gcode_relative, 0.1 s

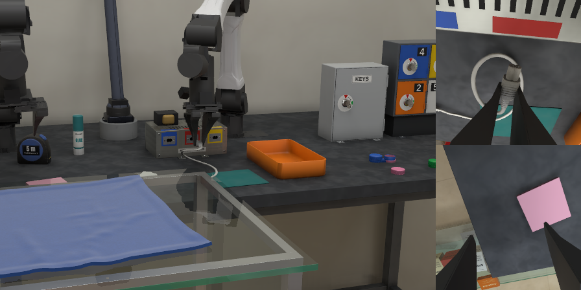R 397 -294 921, -9 4 -100, 3 100 3, 75. L 309 125 855, 19 -4 -98, 12 99 -1, 16. Camera 1872 -383 1263, -91 32 -25, 33 94 2

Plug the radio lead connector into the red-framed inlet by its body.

T2 G91 G1 X-2.7 Y1.5 Z-0.7 A0.0 B0.0 C1.3 S5.8
